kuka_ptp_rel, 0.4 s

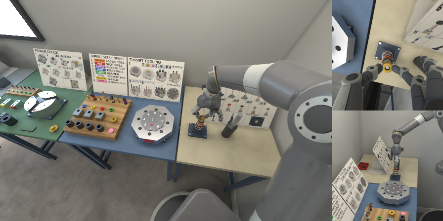R joints -28 26 20 100 -28 66 74, 450 378 1026, 0 0 -100, 77 -63 0, 23, tips 0 -25 175, 30 94 176, 0 21 178, -30 95 176. Torso joints 774. Base. Head 46 52. Camera -8 211 1637, 43 44 -79, 72 -70 0

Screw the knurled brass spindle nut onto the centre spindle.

PTP_REL {A1 -7.22, A2 -0.94, A3 -9.30, A4 0.13, A5 5.35, A6 -0.59, A7 41.68}
GRIP(8.5)
SET_middle({middle_x 0.0, middle_y -1.2, middle_z -1.2})
